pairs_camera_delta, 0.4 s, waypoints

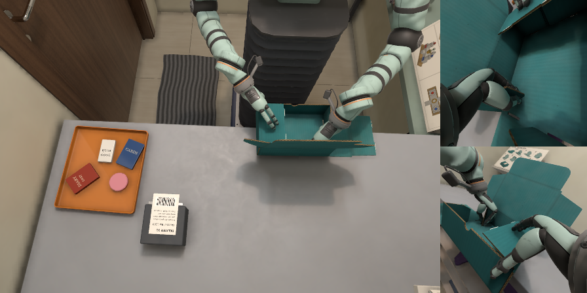R 158 -104 936, 53 42 74, 26 74 -62, 81, tips 14 -15 102, 18 81 106, 4 92 104. L 315 -12 970, 5 31 95, 65 -73 20, 0, tips 11 -32 103, 18 -40 105, 2 -43 104. Base. Camera 1779, -1 -33 -94

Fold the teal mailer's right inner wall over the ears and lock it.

R: position x=-8 y=-12 z=+18 rotation rx=-0.4 ry=-16.3 rz=-11.4 thumb thumb_x=-2 thumb_y=+7 thumb_z=+2 index index_x=-1 index_y=+8 index_z=-2 middle middle_x=-1 middle_y=-4 middle_z=+2 | L: position x=+2 y=+2 z=+8 rotation rx=+0.7 ry=+0.3 rz=+0.0 thumb thumb_x=+8 thumb_y=-34 thumb_z=-21 index index_x=-3 index_y=+23 index_z=-15 middle middle_x=+3 middle_y=+12 middle_z=-6 | base forward=-1 left=+0 turn_left=+0.0
